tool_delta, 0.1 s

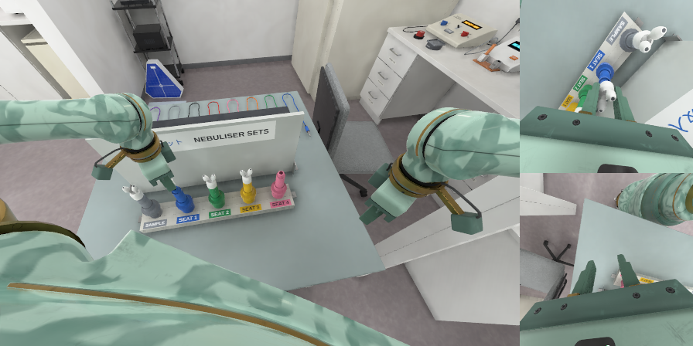R 239 384 170, 0 100 1, -76 0 -64, 40. L -238 429 272, 0 100 0, -57 0 82, 25. Base. Head 20 55. Camera 615, 0 82 57, 100 0 0

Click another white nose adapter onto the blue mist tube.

R500501500 L499498506500500499491 B500500500
